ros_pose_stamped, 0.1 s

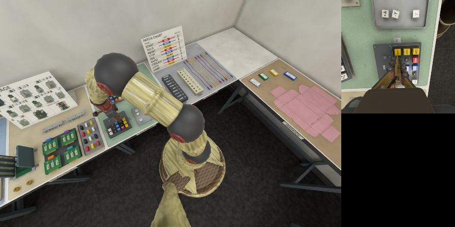R 553 236 68, -1 0 -100, -99 12 0, 0. Camera 28 156 885, 35 -28 -89, -62 -79 0
pose: {position: {x: 0.5525, y: 0.2358, z: 0.0684}, orientation: {x: 0.662, y: -0.750, z: 0.000, w: 0.003}}
gripper: {position: 0.0000}

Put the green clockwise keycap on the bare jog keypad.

pose: {position: {x: 0.5522, y: 0.2361, z: 0.0532}, orientation: {x: 0.662, y: -0.750, z: -0.001, w: 0.002}}
gripper: {position: 0.0004}
